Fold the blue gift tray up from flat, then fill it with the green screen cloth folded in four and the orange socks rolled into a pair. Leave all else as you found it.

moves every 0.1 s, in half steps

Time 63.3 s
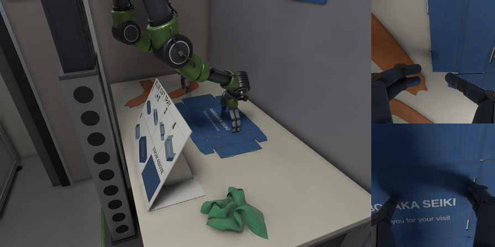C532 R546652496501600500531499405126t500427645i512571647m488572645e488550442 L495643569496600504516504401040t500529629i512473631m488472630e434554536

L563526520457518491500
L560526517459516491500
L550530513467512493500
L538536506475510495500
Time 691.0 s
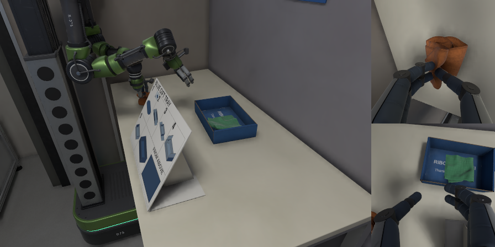C532 R497606514547587516545491411042t500470645i512529647m488529646e396577485 L439637555511577563487564424000t500511644i512495647m488495647e371578591

L498520471506510499500
L500520471506510499500
L500522473504510499500
L499522475502508498500
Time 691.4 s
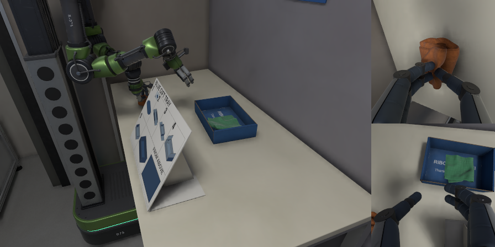C532 R497606514547587516545491411042t500470645i512529647m488529646e396577485 L439640550515575565483567427000t500511644i512495647m488495647e374578589

L499522477502508498500
L500518482
L499514487500506500500
hold
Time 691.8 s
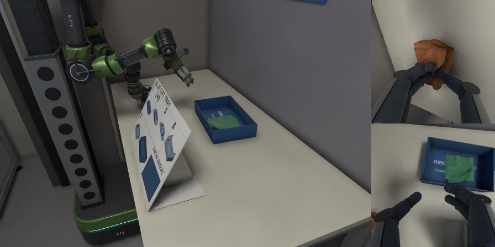C532 R497606514547587516545491411042t500470645i512529647m488529646e396577485 L439643548517574565481567428000t500511644i512495647m488495647e375578587

hold
L498500500500500500500
hold
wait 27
L498502498t500487495i500511495m500511495
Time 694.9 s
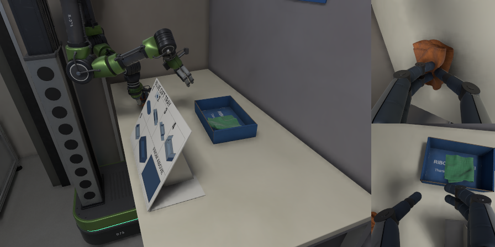C532 R497606514547587516545491411042t500470645i512529647m488529646e396577485 L439643547517574565481567428000t500511644i512495647m488495647e376578587

L499504496t500499498i500499498m500499498
Lt500518502i500479501m500480501
L499502496t500528502i500473501m500466500
Lt500529501i500468500m500468500
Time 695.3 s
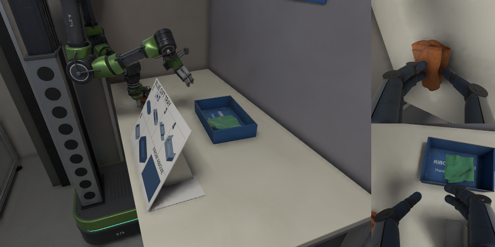C532 R497606514547587516545491411042t500470645i512529647m488529646e396577485 L439644547517574565481567428039t500530646i512475648m488473648e376578586

Lt500518500
L498496502498500500500
L498494502496500501500t500502500
L498494502
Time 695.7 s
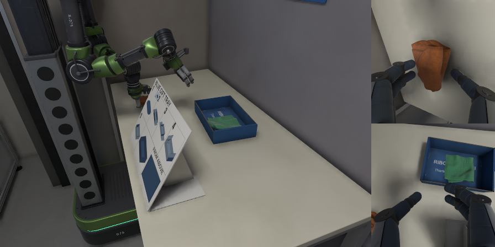C532 R497606514547587516545491411042t500470645i512529647m488529646e396577485 L439643547517575564480566428066t500542646i512459646m488459647e376578586

L498494500493500503500
L498494500491500502500
L498494502489500502500
L498494502489500502500
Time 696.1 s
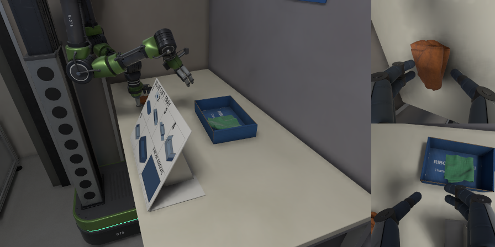C532 R497606514547587516545491411042t500470645i512529647m488529646e396577485 L439643546516577561480563425066t500542646i512459646m488459647e375578587

L498494502489500504500
L498494502487500503500
L498494502487500503500
L499494504487500503500
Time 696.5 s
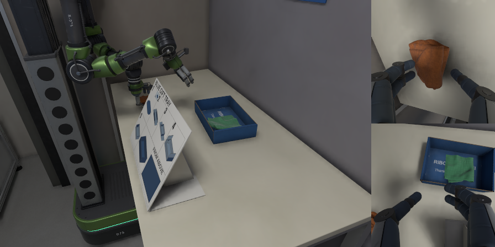C532 R497606514547587516545491411042t500470645i512529647m488529646e396577485 L439642547514582555478557421066t500542646i512459646m488459647e374578589

L499496504487500503500
L501496506487500503500
L499496506487500501500
L500496508487500501500
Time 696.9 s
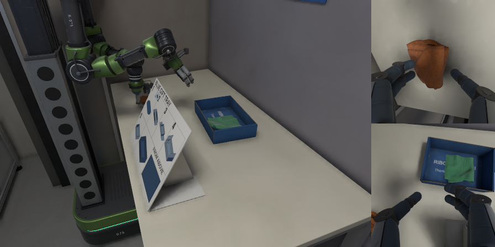C532 R497606514547587516545491411042t500470645i512529647m488529646e396577485 L440642547513586549477551417066t500542646i512459646m488459647e372578591

L500496508489500502500
L500496508489500502500
L500498510491500502500
L500496510493500503500
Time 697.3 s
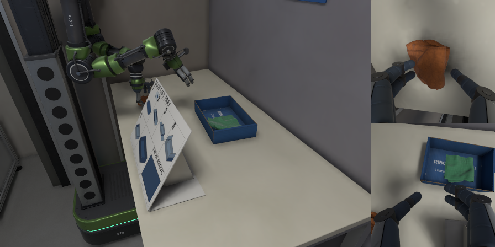C532 R497606514547587516545491411042t500470645i512529647m488529646e396577485 L440641548512589545477546414066t500542646i512459646m488459647e370578592

L500496510493500503500
L500496510
L500498508494500501500
L501498506
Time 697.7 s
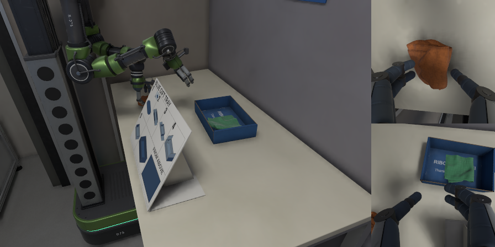C532 R497606514547587516545491411042t500470645i512529647m488529646e396577485 L440641550511590542476543413066t500542646i512459646m488459647e369578593

hold
hold
hold
Rt500496500i500505500m500505500 L498490502500498500500
Rt500492500i500508500m500508500 L497480503498496502500
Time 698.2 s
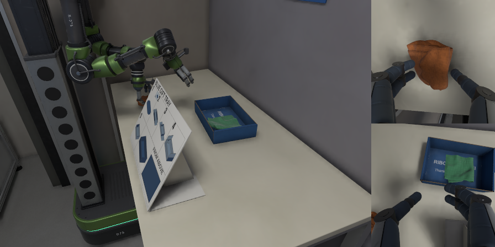C532 R497606514547587516545491411043t500469645i512529647m488530646e396577485 L440641550511591541476542413066t500542646i512459646m488459647e369578593

Rt500493500 L498460508493494503500
L499446516491492502500
L498438530490490500500
L499442545491488496500
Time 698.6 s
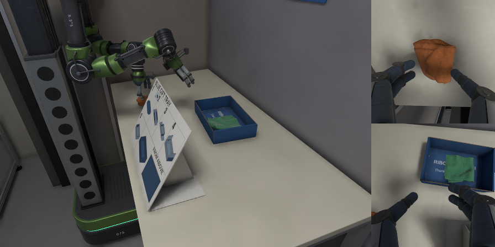C532 R497606514547587516545491411057t500462645i512536647m488536646e396577485 L440634552508592538479539410066t500542646i512459646m488459647e367578594

L499450561490486492500
L499460573490486490500
L498464584492488488500
L499468588492488488500
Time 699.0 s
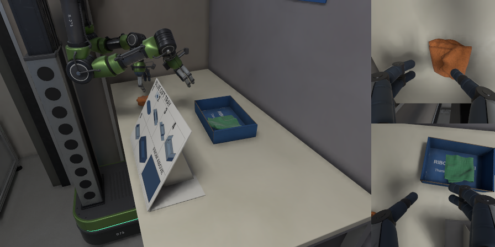C532 R497606514547587516545491411057t500462645i512536647m488537646e396577485 L441627562510594533488534407066t500542646i512459646m488459647e359577596

R493500505500502502500 L499468588492488488500
R485502511499502504500 L499470588492488488500
R470504524500506508500 L499470588492488490500
R455504537499508512500 L498472587492486490500
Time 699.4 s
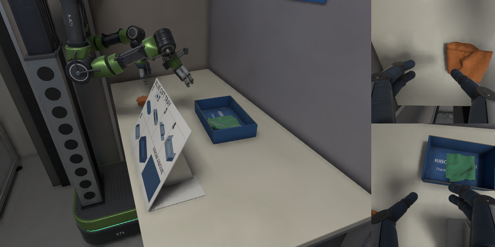C532 R496606515546588515544492411057t500462645i512536647m488537646e395577484 L441622576514595529495530405066t500542646i512459646m488459647e351575595

R445506547501510515500 L497474589494486489500
R442506553501512516500 L497480589496488489500
R439510554499512516500 L497482591499488487500
R439514554499512516500 L497486591498488489500
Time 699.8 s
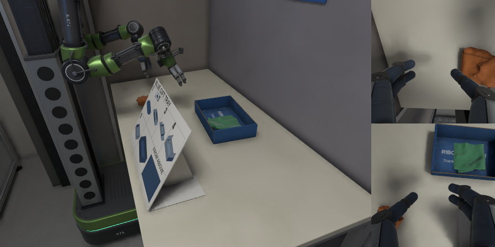C532 R487607523539591512539495408057t500462645i512536647m488537646e391576482 L441619590517595527504526404066t500542646i512459646m488459647e346574590

R441518557497512516500 L495486591498488489500
R443522557495512515500 L495488591498488489500
R445524558493512515500 L495488591500488490500
R445526558491512514500 L496488585500490490500
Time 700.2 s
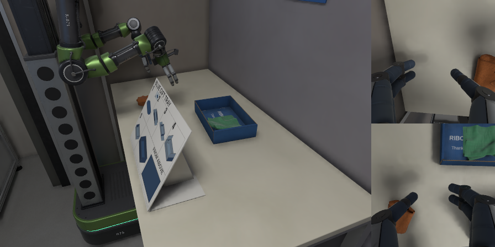C532 R478611532532594507533496406057t500462645i512536647m488537646e389576478 L441617604521594526511524404066t500542646i512459646m488459647e345573583

R445526558491512512500 L497490571500492492500
R445528558491512512500 L497492551499494494500
R447528558491512512500 L498496530
R447528558493512515500
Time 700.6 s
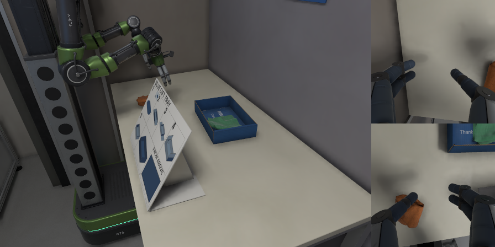C532 R470615541526597500528493404057t500462645i512536647m488537646e391576475 L441616613524594526516523404066t500542646i512459646m488459647e348574579

R447530558493512515500
R445532558493512515500
R447532558493510513500
R447534556493510513500
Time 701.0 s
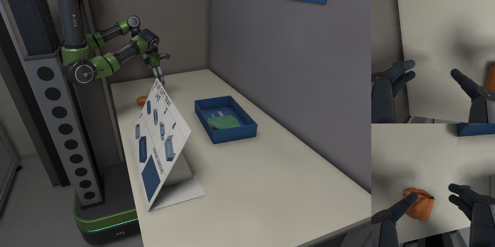C532 R462620550518598494522490403057t500462645i512536647m488537646e396577475 L441616614524593527516523404066t500542646i512459646m488459647e348574579

R447536554495510513500
R448540552495510513500
R448540552495510513500
R448542550495510513500
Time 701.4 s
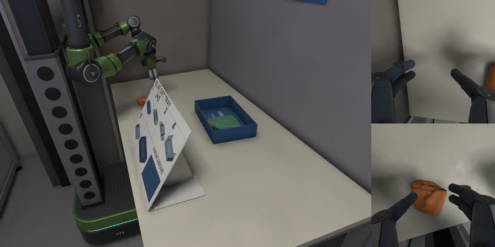C532 R455625557512599490518488402057t500462645i512536647m488537646e400577477 L441616614524593527516523404066t500542646i512459646m488459647e348574579

R450540551495510513500
R453538547495508513500
R461530541497506512500
R469522528498504508500
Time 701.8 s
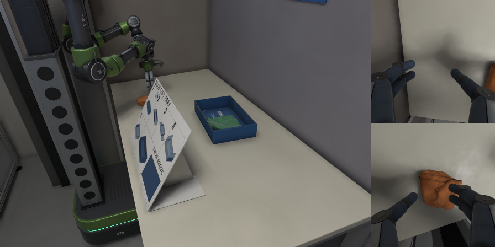C532 R446632566503599487514486402057t500462645i512536647m488537646e404578481 L441616614524593527516523404066t500542646i512459646m488459647e348574579

hold
R490506506 L498498498
R496502501
hold
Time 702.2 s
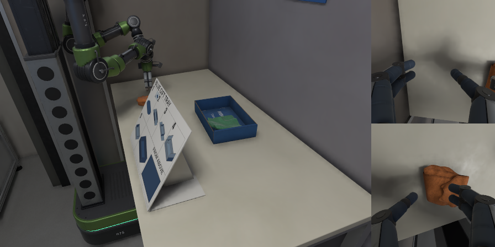C532 R444634568502599486513486402057t500462645i512536647m488537646e405578482 L441616614524593527516523404066t500542646i512459646m488459647e348574579

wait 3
R498502500
R496506501
R491514502
R487520503502500500500
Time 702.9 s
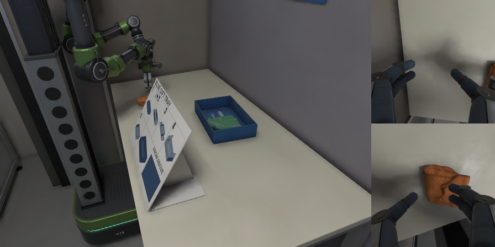C532 R444635568501599486513486402057t500462645i512536647m488537646e405578482 L441616614524593527516523404066t500542646i512459646m488459647e348574579

R483524504
R481528504
R483530504502500500500
R487532503
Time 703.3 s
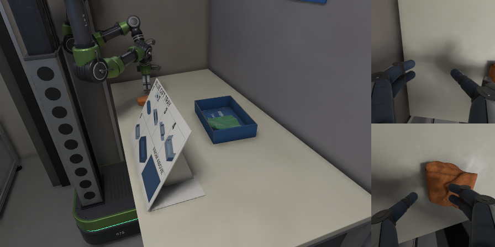C532 R442638569501599487513487402057t500462645i512536647m488537646e404578482 L441616614524593527516523404066t500542646i512459646m488459647e348574579

R494534501
R496536499500500500500
R498536500498500500500
R498534500
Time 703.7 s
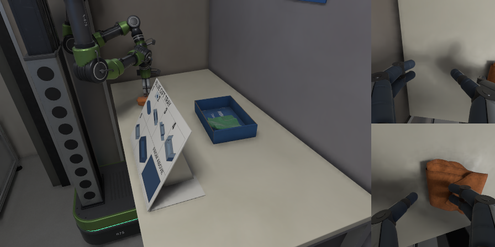C532 R441645569501599487513487402057t500462645i512536647m488537646e405578482 L441616614524593527516523404066t500542646i512459646m488459647e348574579

R498526500
R498518500
hold
R498506500
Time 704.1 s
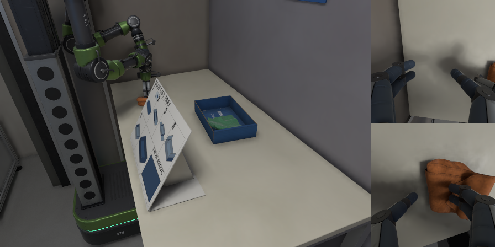C532 R440648569501599486513486402057t500462645i512537647m488537646e405578483 L441616614524593527516523404066t500542646i512459646m488459647e348574579

hold
Ri500501500
hold
hold
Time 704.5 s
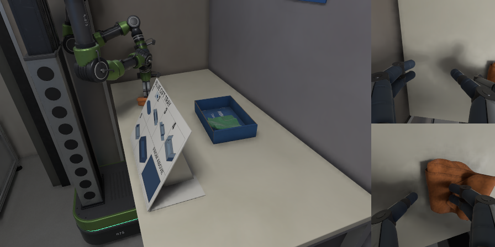C532 R440648570501599486513486402058t500462645i512537646m488537646e405578483 L441616614524593527516523404066t500542646i512459646m488459647e348574579

hold
hold
hold
hold
Ri500499500
hold
hold
Rm500499501
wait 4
Ri500499501
R500502498498500500500t500505500i500495500m500494499
R501502496494500499500
R501504496490500498500t500505500i500495500
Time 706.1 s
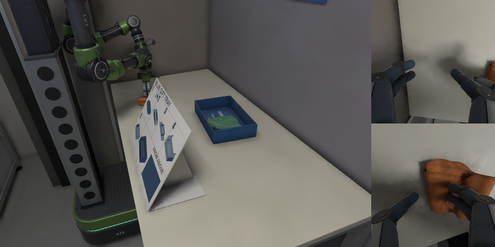C532 R441648569501599485513485402052t500465645i512534647m488534647e405578483 L441616614524593527516523404066t500542646i512459646m488459647e348574579

R499504494484500497500t500505500i500495500m500495500
R499504494482500498500t500505500i500495500m500495500
R499504494482500498500t500505500i500495500
R500502492484500499500t500505500i500495500m500495500
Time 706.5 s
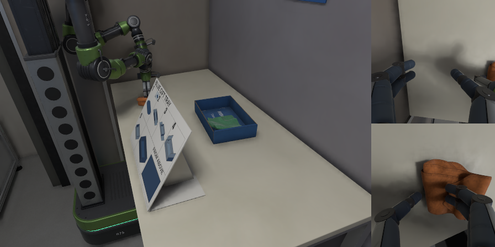C532 R441649568502597477513477404042t500471645i512530647m488529646e407578486 L441616614524593527516523404066t500542646i512459646m488459647e348574579

R500502492486500497500t500505500i500495500m500495500
R500500492486500497500t500505500i500495500
R500500492486500497500t500505500i500495500m500496500
R500500490488500497500t500505500i500495500m500496500
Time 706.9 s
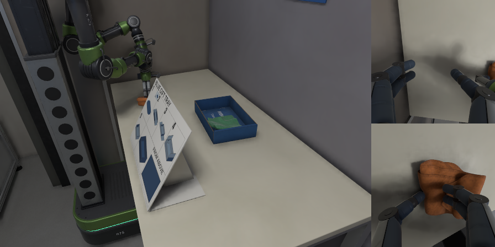C532 R441649567504595469512469406031t500477645i512525647m488525646e408578489 L441616614524593527516523404066t500542646i512459646m488459647e348574579

R500500490488500497500t500505500i500495500m500496500
R500500490490500500500t500505500i500495500m500496500
R500500492490500500500t500505500i500495500m500496500
R500500492490500500500t500505500i500495500m500496500
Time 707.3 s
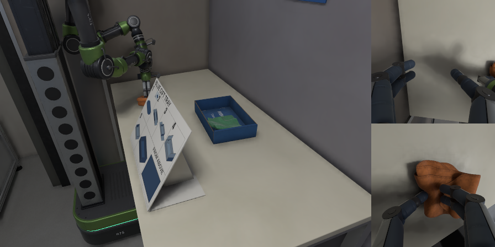C532 R441649566504593463512463408020t500482645i512520647m488520646e408578491 L441616614524593527516523404066t500542646i512459646m488459647e348574579

R500500492490500498500t500505500i500495500m500496501
R500498492490500498500t500505500i500495500m500496501
R500498492488500497500t500505500i500495500m500496500
R500498492488500497500t500505500i500494500m500495500
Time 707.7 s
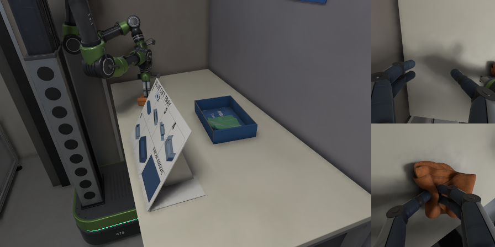C532 R441649564505591458512458410011t500487646i512515647m488515647e409577493 L441616614524593527516523404066t500542646i512459646m488459647e348574579

Rt500506500i500494500m500495500
Rt500506500i500494500m500495500
Rt500507499i500493499m500494499
Rt500503499i500493499m500493499
